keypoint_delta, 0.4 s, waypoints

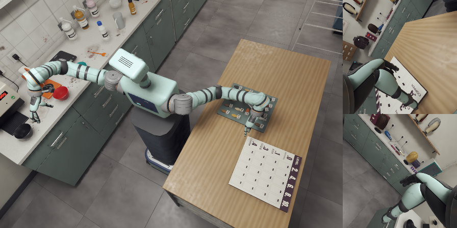R -765 874 553, 0 100 0, -48 0 -88, 81, tips 13 -10 103, 18 89 104, 3 90 105. L 327 1200 559, 12 99 -7, 57 -2 82, 60, tips 13 11 103, 13 -88 104, 5 -37 62. Base. Camera 2213, -10 86 50, 99 12 0

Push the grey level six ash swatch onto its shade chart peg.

R500500500500500500500500500 L523502529452504531489501502t500500500i501499500m500500500 B500500500
